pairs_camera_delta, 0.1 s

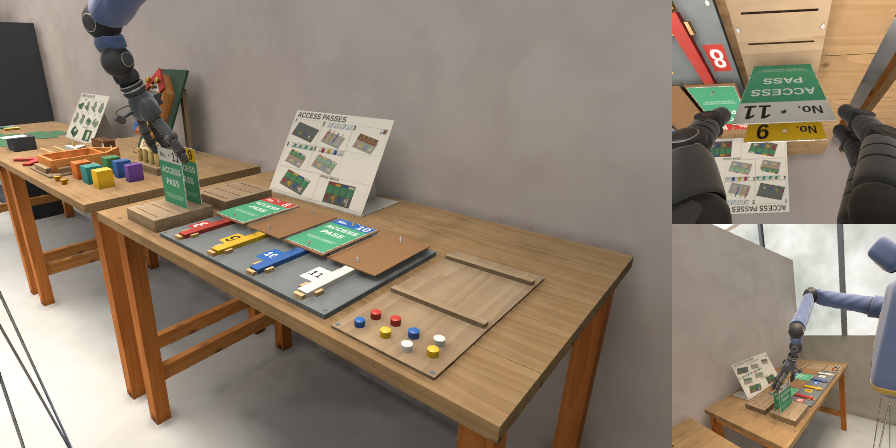R -472 -209 1317, 28 75 60, -67 -30 68, 142, tips 0 -83 176, 15 81 178, -15 81 178. Base. Camera 444, -1 -94 -35

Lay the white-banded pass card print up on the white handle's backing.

position x=+0 y=+0 z=+0 rotation rx=+0.3 ry=+0.0 rz=+0.1 grip=-11 thumb thumb_x=+0 thumb_y=+9 thumb_z=+0 index index_x=+0 index_y=-10 index_z=+0 middle middle_x=+0 middle_y=-8 middle_z=+0 | base forward=+0 left=+0 turn_left=+0.0
